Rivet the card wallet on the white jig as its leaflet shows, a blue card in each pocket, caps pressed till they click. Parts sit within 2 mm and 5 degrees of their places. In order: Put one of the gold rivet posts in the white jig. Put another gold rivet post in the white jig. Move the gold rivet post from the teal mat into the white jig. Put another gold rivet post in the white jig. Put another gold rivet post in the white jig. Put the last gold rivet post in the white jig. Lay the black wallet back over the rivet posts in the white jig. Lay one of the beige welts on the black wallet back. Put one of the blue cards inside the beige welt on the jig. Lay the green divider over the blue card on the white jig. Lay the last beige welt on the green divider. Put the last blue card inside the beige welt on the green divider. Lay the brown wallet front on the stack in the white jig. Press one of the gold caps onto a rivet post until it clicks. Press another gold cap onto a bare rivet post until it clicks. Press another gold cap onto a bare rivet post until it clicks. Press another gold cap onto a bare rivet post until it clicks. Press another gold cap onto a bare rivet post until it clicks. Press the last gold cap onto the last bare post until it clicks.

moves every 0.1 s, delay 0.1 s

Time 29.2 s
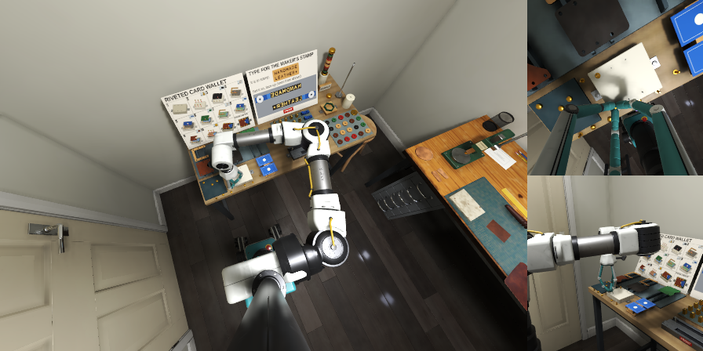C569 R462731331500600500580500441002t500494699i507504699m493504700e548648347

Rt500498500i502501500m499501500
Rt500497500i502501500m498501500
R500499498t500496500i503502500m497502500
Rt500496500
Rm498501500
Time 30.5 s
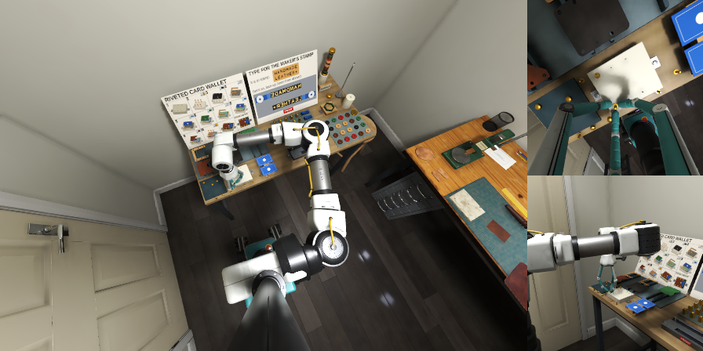C569 R462732331500600500580500441014t500487699i511506699m489507700e548648347

R500500499
Rm500499500
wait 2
R500496499
R500492498
R500487498
R499486497500501500500
R493488491502505501500
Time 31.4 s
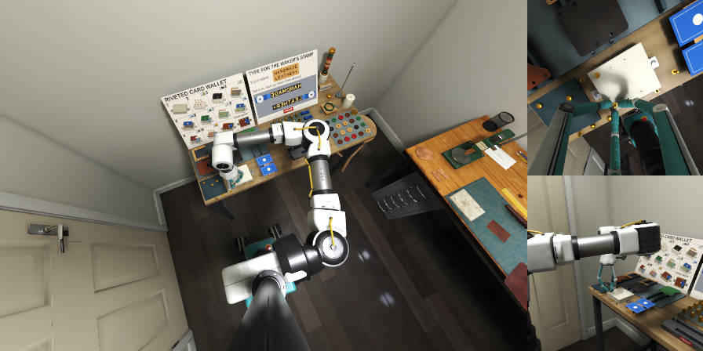C569 R462730331500600500580500441013t500487699i511506699m489506699e549648347

R485491484504510502500
R477494475506514503500e475489498
R472497470507517504500
R470499468508519505500
R470500468508519506500
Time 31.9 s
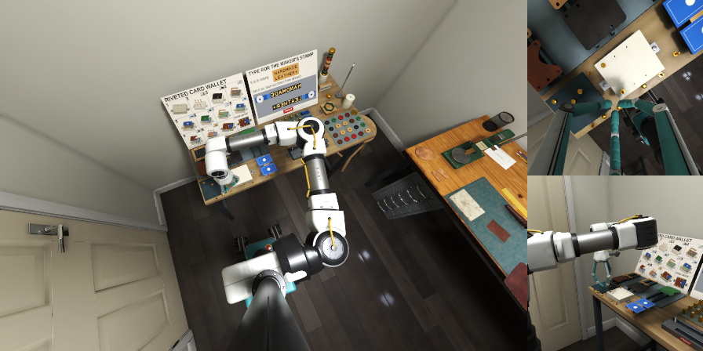C569 R455727325498600506570506429013t500487699i511506699m489506699e541644347

R470500468507519506500
R471500469507519507500
R475504474506517507500
R480508480505515506500
R487511489504511504500
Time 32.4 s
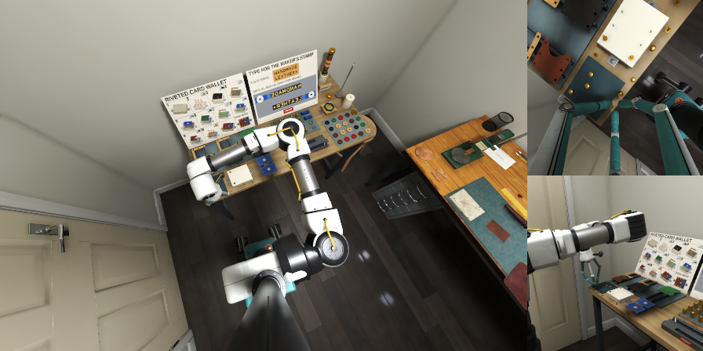C569 R444727314493598518548519415013t500487699i511506699m489506699e523641344

R493511496503507503500
hold
R500503499
hold
hold
